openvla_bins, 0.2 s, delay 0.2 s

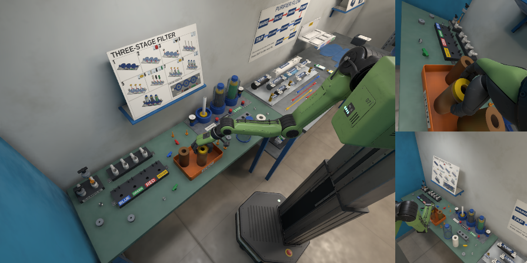R 26 106 1082, -4 64 77, -100 -4 -1, 53, tips 15 12 124, 24 80 126, 6 80 125, -10 42 56. Base. Camera 1010, 3 -64 -77

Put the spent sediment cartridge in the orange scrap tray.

128 128 128 128 128 128 179 128 125 128 128 131 128 128 131 128 128 127 134 128 128 128
